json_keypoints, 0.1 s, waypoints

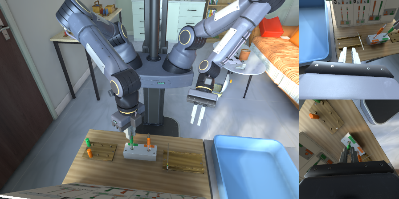R 556 -30 901, 0 0 -100, -81 58 0, 10. L 470 212 907, 74 -21 -64, -27 -96 0, 15. Base. Camera 968 84 1401, -78 -8 -62, -11 99 0
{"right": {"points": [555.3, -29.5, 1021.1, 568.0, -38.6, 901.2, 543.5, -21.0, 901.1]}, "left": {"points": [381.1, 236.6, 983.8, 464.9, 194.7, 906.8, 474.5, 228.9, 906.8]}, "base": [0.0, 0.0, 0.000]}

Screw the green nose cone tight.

{"right": {"points": [555.3, -30.1, 1020.8, 570.8, -41.6, 900.9, 539.6, -19.6, 900.8]}, "left": {"points": [380.9, 236.0, 984.0, 464.7, 194.2, 906.9, 474.2, 228.4, 907.0]}, "base": [0.7, 0.4, 0.000]}
